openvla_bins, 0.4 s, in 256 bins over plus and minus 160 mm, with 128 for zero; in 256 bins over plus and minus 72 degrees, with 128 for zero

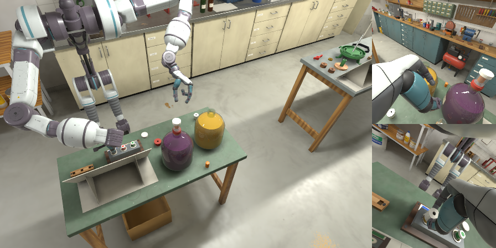R -429 141 1330, -4 65 76, -46 -68 57, 14, tips 23 35 153, 23 83 154, 9 56 78. L -24 -143 1326, -14 99 10, -98 -15 13, 23, tips 21 -27 154, 22 -88 155, 8 -54 93. Base. Camera 1185, 1 -68 -74

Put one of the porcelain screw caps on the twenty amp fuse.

127 129 129 127 145 147 0 128 128 128 128 128 128 128 128 128 128 128 128 128 128 128 51 128 128 128 128 128 128 128 128 128 128 128 128
